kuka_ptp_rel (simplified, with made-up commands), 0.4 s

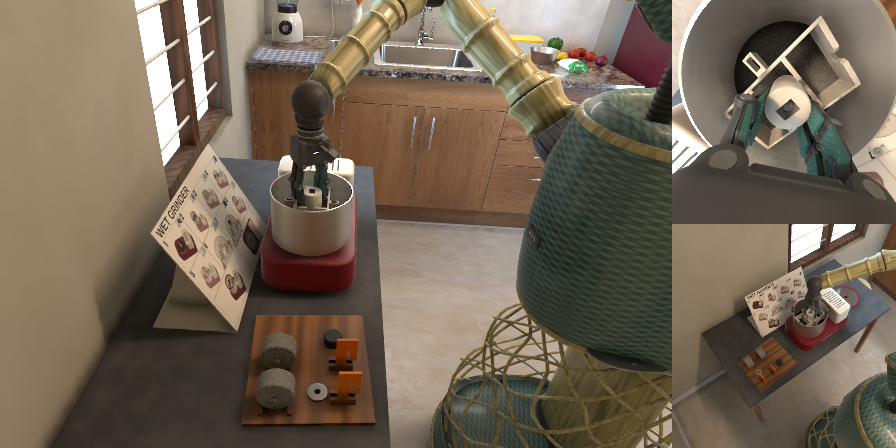R joints 137 37 38 113 120 62 -68, 680 -207 222, 0 -1 -100, 87 49 -1, 48. Torso joints 542. Base. Camera 651 792 803, -4 -83 -56, -100 1 5

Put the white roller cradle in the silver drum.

PTP_REL {A1 -0.75, A2 -0.11, A3 -0.25, A4 0.07, A5 -0.67, A6 -0.78, A7 0.31}
GRIP(42.2)
